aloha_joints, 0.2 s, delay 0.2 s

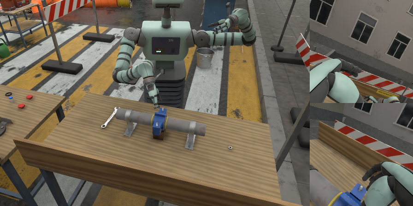R joints 60 22 -24 93 61 -100 90, 606 -34 1028, 9 42 -90, 99 -9 5, 37, tips 13 5 98, 13 73 97, 5 36 63. L joints 20 90 35 122 132 -57 94, 376 229 1350, 10 -95 -28, -99 -8 -10, 81, tips 13 10 103, 18 -89 104, 3 -89 105. Torso joints 252. Base. Camera 1538 -37 1760, -79 -2 -61, -3 100 0
[0.353, 1.569, 0.619, 2.138, 2.301, -0.988, 1.639, 1.00, 0.013, 0.010, 0.103, 0.018, -0.089, 0.104, 0.003, -0.089, 0.105, 1.048, 0.384, -0.427, 1.628, 1.064, -1.749, 1.572, 0.46, 0.013, 0.005, 0.098, 0.013, 0.073, 0.097, 0.005, 0.036, 0.063, 0.252, 0.000, 0.000, 0.000]

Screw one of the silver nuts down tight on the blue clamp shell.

[0.353, 1.569, 0.619, 2.137, 2.301, -0.988, 1.638, 1.00, 0.013, 0.010, 0.103, 0.018, -0.089, 0.104, 0.003, -0.089, 0.105, 0.992, 0.478, -0.401, 1.757, 1.383, -1.768, 1.232, 0.20, 0.014, 0.018, 0.090, 0.014, 0.060, 0.092, 0.005, 0.036, 0.062, 0.252, 0.000, 0.000, 0.000]
